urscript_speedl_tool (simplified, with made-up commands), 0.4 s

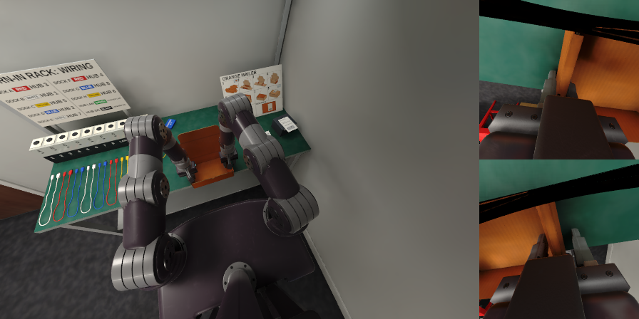R -60 827 450, 0 100 0, 95 0 31, 44. L -271 835 372, 0 100 0, 95 0 32, 13. Base. Camera 1656, 0 86 50, 100 0 0

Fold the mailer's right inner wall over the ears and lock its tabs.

right: speedl(in_tool([0.001, 0.000, -0.002, -0.01, -0.01, -0.01]), a=5)
right: rq_move(254)
left: speedl(in_tool([0.000, 0.001, 0.000, 0.00, 0.00, 0.00]), a=5)
left: rq_move(244)
set_base([0.000, 0.000, 0.000])
